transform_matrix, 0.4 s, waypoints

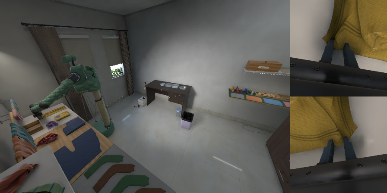R 951 -97 17, -5 7 -100, 86 52 0, 24. L 886 30 17, 4 -7 -100, -86 -51 0, 24. Base. Camera -397 2035 1098, -31 -82 -48, -92 39 -6
right matrix: -0.513 0.857 -0.045 0.951 0.854 0.515 0.071 -0.097 0.084 -0.002 -0.996 0.017; gripper: 0.024
left matrix: 0.508 -0.860 0.044 0.886 -0.857 -0.510 -0.075 0.030 0.087 0.001 -0.996 0.017; gripper: 0.024
base: 0.000 0.000 0.000

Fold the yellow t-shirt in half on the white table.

right matrix: -0.510 0.859 -0.045 0.946 0.856 0.512 0.070 -0.099 0.083 -0.003 -0.997 0.014; gripper: 0.016
left matrix: 0.508 -0.860 0.042 0.881 -0.857 -0.510 -0.077 0.028 0.088 0.003 -0.996 0.014; gripper: 0.016
